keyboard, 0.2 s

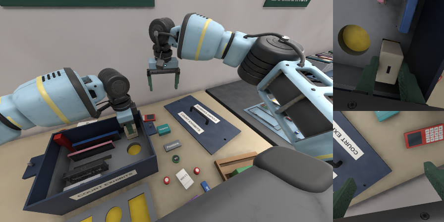R -12 266 446, 0 100 0, -99 0 -14, 104. L -154 370 295, 0 100 0, -40 0 92, 30. Base. Head -23 43. Camera 1308, 0 68 73, 100 0 0

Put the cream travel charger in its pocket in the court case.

L> f5 x10
